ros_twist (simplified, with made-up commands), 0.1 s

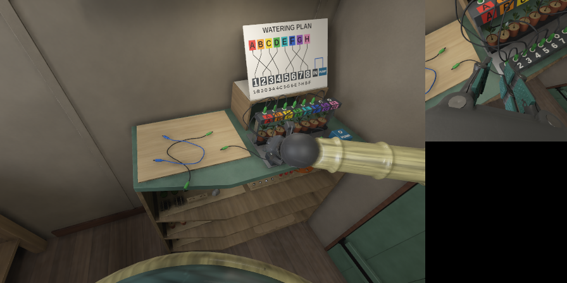R 646 -105 1016, 70 10 -70, -20 -92 -33, 28. Base. Camera 130 15 1519, 70 14 -70, 20 -98 0

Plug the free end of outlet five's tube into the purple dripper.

twist: {linear: {x: 0.033, y: 0.142, z: -0.009}, angular: {x: 0.11, y: 0.63, z: -0.39}}
gripper: {position: 0.034}
cmd_vel: {linear: {x: 0.000, y: 0.000}, angular: {z: 0.00}}
